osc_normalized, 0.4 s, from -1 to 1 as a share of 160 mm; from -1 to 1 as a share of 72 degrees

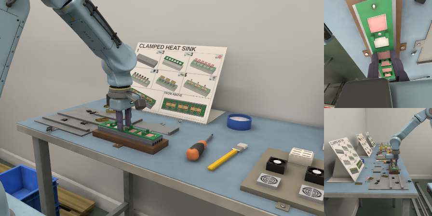R 445 -108 45, 0 -1 -100, 100 -1 0, 25. Base. Camera -156 -639 335, 81 52 -28, 54 -84 2

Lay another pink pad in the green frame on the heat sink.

[-0.001, 0.001, -0.002, 0.000, 0.000, 0.000, -0.12, 0.000, 0.000, 0.000]
